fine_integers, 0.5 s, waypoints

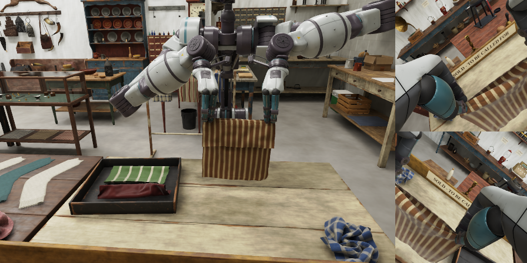R 612 -53 1114, 4 0 -100, 99 15 4, 0, tips 19 47 154, 25 65 155, 5 63 154. L 615 151 1117, 4 0 -100, -99 12 -4, 0, tips 19 -46 154, 26 -64 155, 6 -64 155. Base. Camera 1499 11 1402, -93 -11 -36, -11 99 -2
61176,-5324,111406,20280,23601,364,0,1893,4657,15388,2535,6463,15515,501,6316,15396,61549,15139,111669,-20564,23299,-437,0,1920,-4588,15366,2641,-6365,15497,625,-6353,15458,0,0,0

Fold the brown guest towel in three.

60479,-4755,105573,20053,23273,824,0,2378,7459,14335,2837,4491,14733,610,5705,15065,61102,15612,105686,-20846,23424,-51,0,2431,-7226,14417,2828,-4467,14721,672,-5678,15100,-31,-47,-4
